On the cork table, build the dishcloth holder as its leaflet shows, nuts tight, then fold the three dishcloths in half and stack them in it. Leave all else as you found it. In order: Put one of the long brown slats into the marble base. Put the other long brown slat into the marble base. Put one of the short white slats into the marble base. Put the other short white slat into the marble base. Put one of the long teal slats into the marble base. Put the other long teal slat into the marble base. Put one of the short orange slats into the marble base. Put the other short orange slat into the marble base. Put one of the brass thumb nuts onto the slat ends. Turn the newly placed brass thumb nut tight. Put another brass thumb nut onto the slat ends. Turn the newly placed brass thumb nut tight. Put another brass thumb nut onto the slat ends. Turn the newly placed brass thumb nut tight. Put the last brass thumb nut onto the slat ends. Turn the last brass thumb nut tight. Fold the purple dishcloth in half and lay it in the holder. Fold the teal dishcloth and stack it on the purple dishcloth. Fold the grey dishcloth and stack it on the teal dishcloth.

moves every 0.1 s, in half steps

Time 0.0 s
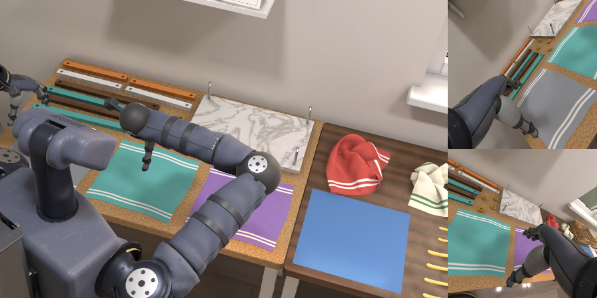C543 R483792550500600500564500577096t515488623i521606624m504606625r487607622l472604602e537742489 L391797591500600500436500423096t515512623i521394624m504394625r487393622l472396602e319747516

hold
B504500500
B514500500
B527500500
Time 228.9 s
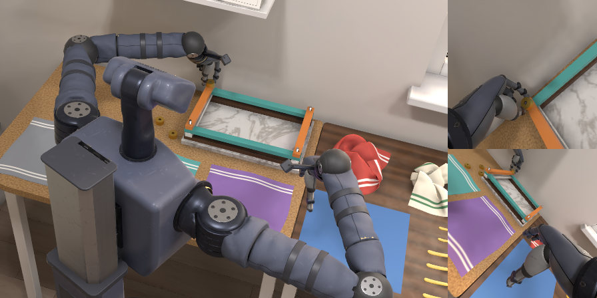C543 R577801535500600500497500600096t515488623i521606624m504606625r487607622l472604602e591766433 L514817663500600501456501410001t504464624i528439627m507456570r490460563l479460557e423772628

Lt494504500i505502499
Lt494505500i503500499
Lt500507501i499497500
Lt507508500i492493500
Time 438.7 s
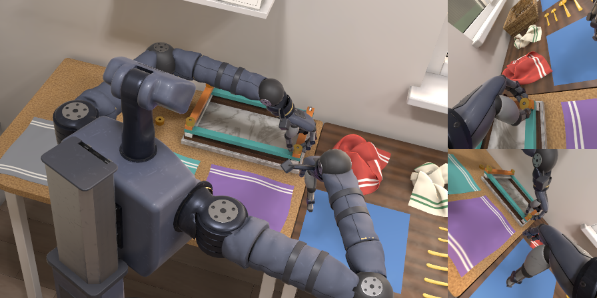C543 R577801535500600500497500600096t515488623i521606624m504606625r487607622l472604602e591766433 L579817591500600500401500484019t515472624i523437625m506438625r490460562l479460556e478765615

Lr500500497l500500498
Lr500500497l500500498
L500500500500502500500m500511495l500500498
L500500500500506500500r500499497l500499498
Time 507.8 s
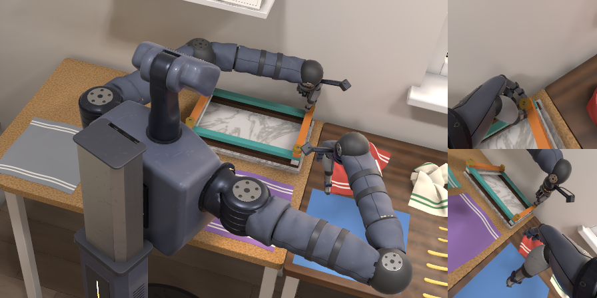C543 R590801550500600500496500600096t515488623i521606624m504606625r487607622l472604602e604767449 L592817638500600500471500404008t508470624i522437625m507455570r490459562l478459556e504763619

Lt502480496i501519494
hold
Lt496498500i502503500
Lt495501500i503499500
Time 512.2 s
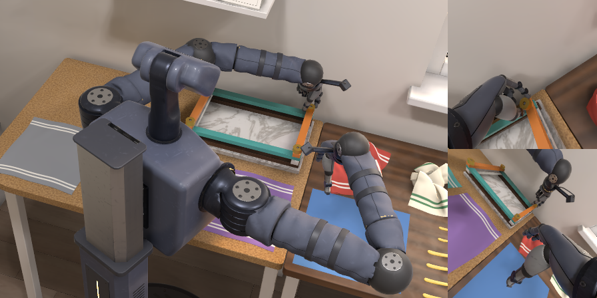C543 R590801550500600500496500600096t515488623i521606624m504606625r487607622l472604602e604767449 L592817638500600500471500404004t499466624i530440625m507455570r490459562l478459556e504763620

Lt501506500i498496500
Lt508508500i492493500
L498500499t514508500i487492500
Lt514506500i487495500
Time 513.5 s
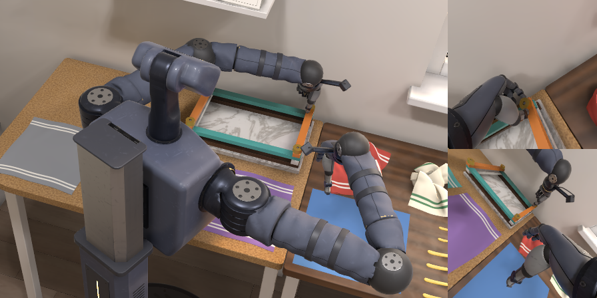C543 R590801550500600500496500600096t515488623i521606624m504606625r487607622l472604602e604767449 L592817638500600500471500404010t510471624i519436626m507455570r490459562l478459556e504763620

Lt499480496
Lt501480496i500520494
Lt503481497
Lt497498500i503504499
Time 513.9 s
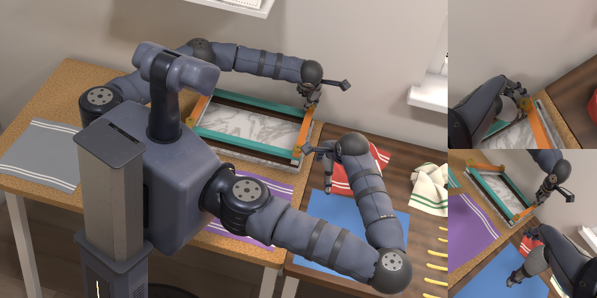C543 R590801550500600500496500600096t515488623i521606624m504606625r487607622l472604602e604767449 L592817638500600500471500404003t502465624i527439626m507455570r490459562l478459556e504763620

Lt496501500i504501499
Lt496503500i504500499
Lt499504500i500498499
Lt505507500i494495500
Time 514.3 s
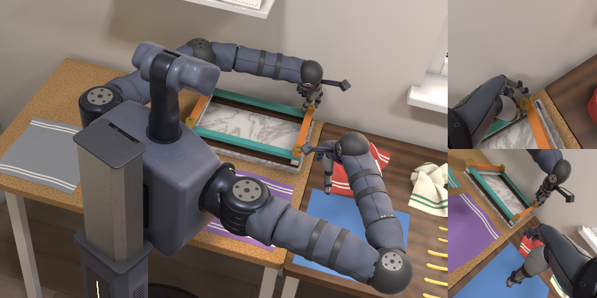C543 R590801550500600500496500600096t515488623i521606624m504606625r487607622l472604602e604767449 L592817638500600500471500404005t498467624i531439625m507455570r490459562l478459556e504763620

Lt512508500i488493500
Lt515507500i486494500
Lt511502500i490499500
Lt506493499i495508499
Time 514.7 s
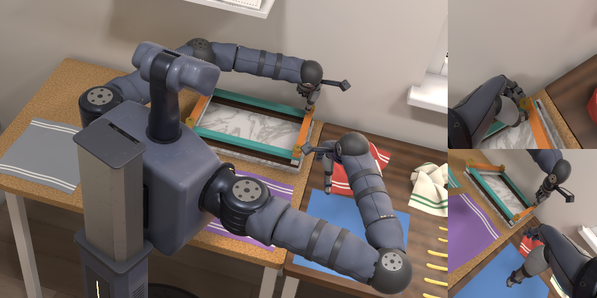C543 R590801550500600500496500600096t515488623i521606624m504606625r487607622l472604602e604767449 L592817638500600500471500404016t513475624i517432625m507455570r490459562l478459556e504763620

Lt503484497i500516497
Lt502482496i502518496
Lt498483496i503518495
Li504518494
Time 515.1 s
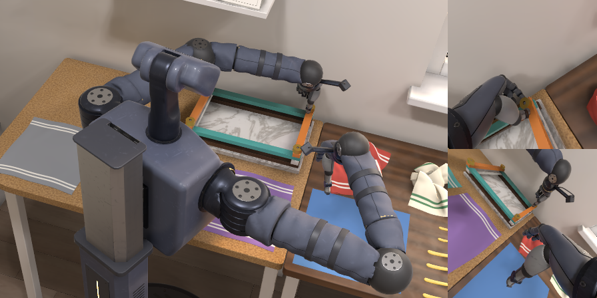C543 R589801550500600500496500600096t515488623i521606624m504606625r487607622l472604602e604767449 L592817638500600500471500404011t514471624i515435625m507455570r490459562l478459556e504763620

Lt498483495
Lt499482495i505518494
Lt500481495i504518494
Lt501480496
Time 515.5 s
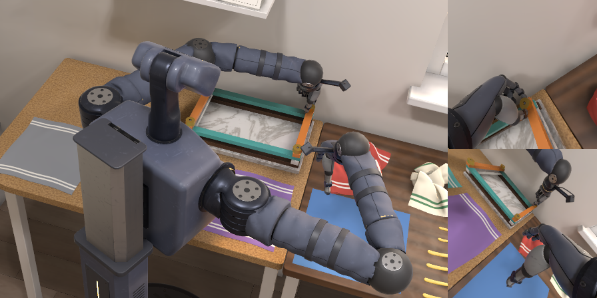C543 R590801550500600500496500600096t515488623i521606624m504606625r487607622l472604602e604767449 L592817638500600500471500404009t507470623i522436626m507455570r490459562l478459556e504763620

Lt502480497i500519494
Lt504481497i499519494
Li498519494
Lt497501500i503502499
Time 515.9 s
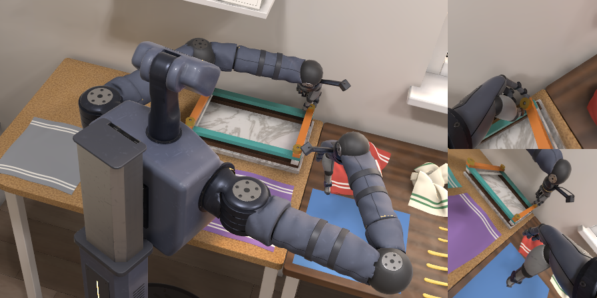C543 R590801550500600500496500600096t515488623i521606624m504606625r487607622l472604602e604767449 L592817638500600500471500404001t501464623i528440626m507455570r490459562l478459556e504763620

Lt496504501i504499500
Lt497505501
Lt503507500i498496500
Lt510508500i491493500
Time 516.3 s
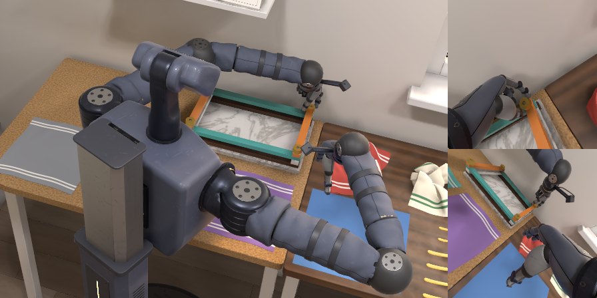C543 R590801550500600500496500600096t515488623i521606624m504606625r487607622l472604602e604767449 L592817638500600500471500404006t498468624i531438626m507455570r490459562l478459556e504763620

Lt515508500i486493500
Lt513504500i488496500
Lt508496499i493504499
Lt504487497i498513497
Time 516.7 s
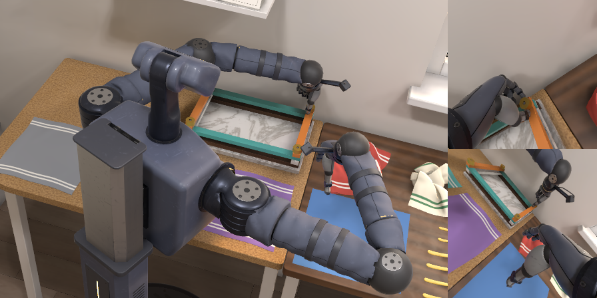C543 R590801550500600500496500600096t515488623i521606624m504606625r487607622l472604602e604767449 L592817638500600500471500404015t514474624i516432625m507455570r490459562l478459556e504763620

Lt502482495i501518495
Lt498483495i502518495
Lt498483496i503517495
Lt498482496i504517495
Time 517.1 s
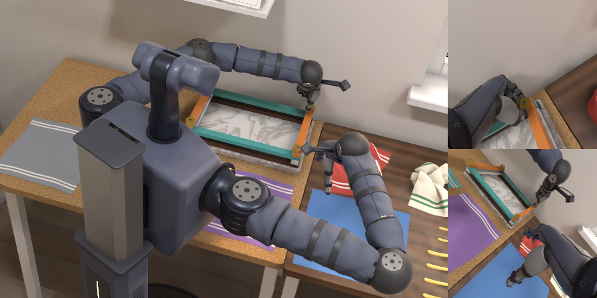C543 R590801550500600500496500600096t515488623i521606624m504606625r487607622l472604602e604767449 L592817638500600500471500404010t511471624i516436625m507455570r490459562l478459556e504763620

hold
Lt500481495i504518494
Lt501481496
Lt502481496i503519494
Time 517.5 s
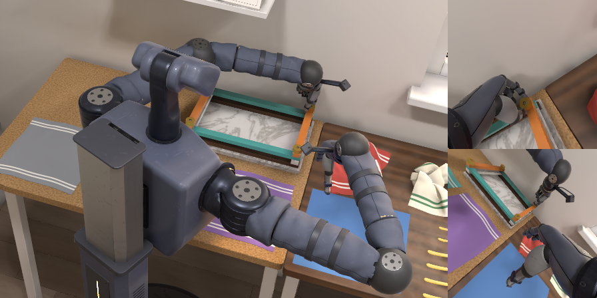C543 R590801550500600500496500600096t515488623i521606624m504606625r487607622l472604602e604767449 L592817638500600500471500404007t505468623i522437625m507455570r490459562l478459556e504763620

Lt503481497
Lt505482497i499519494
Lt497499501i502503500
Lt496503501i503500500
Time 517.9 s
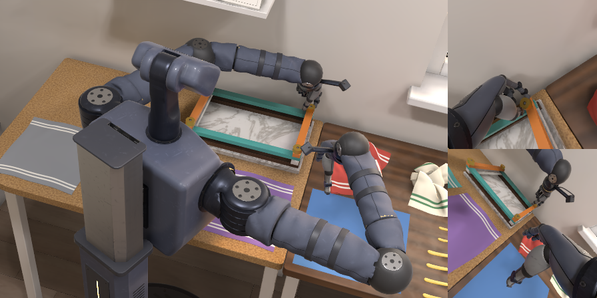C543 R590801550500600500496500600096t515488623i521606624m504606625r487607622l472604602e604767449 L592817638500600500471500404001t500464624i529440626m507455570r490459562l478459556e504763620

Lt497504501i503499500
Lt501506500i500497500
Lt507508500i493494500
Lt513509500i487492500
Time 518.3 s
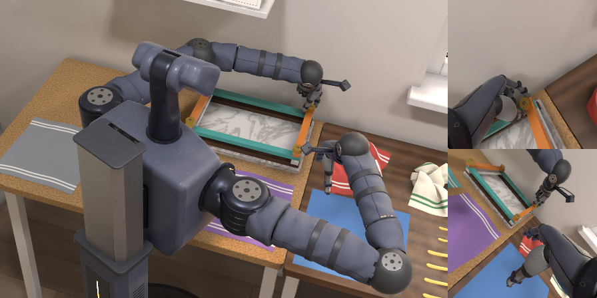C543 R590801550500600500496500600096t515488623i521606624m504606625r487607622l472604602e604767449 L592817638500600500471500404011t502471624i527435626m507455570r490459562l478459556e504763620

Lt514507499i486494499
Lt510500499i491501499
Lt506490498i497510498
Lt503483496i501517496
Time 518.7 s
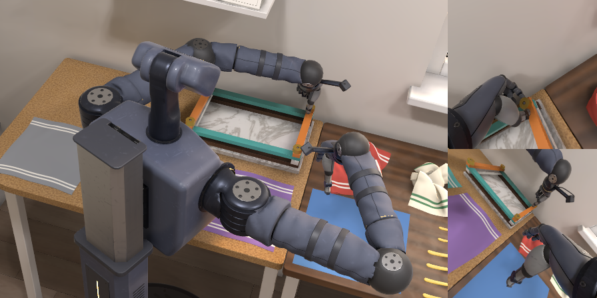C543 R590801550500600500496500600096t515488623i521606624m504606625r487607622l472604602e604767449 L592817638500600500471500404013t514473624i516435625m507455570r490459562l478459556e504763620

Lt499482496i503518495
hold
Lt498483496i503517495
Lt499482496i503517495
